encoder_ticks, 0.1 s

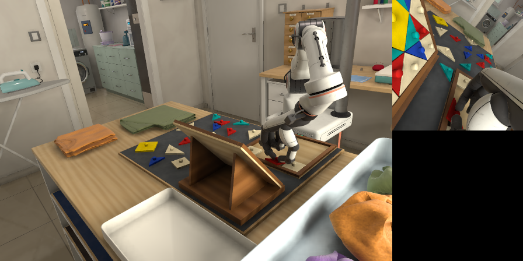R joints -38 41 67 -68 121 94, 593 281 31, 0 1 -100, -8 -100 -1, 0, tips 24 50 154, 26 81 156, 9 62 102, -14 57 91, -30 56 82. Torso joints 372. Base. Camera 1250 775 510, -53 -75 -40, -79 61 -10
1612,2517,2806,1276,3430,3114,0,24,50,154,26,81,156,9,62,102,-14,57,91,-30,56,82,372,0,0,2048

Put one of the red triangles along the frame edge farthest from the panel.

1611,2515,2801,1271,3437,3107,0,25,52,154,27,79,156,9,62,97,-14,57,87,-30,57,79,372,0,0,2048
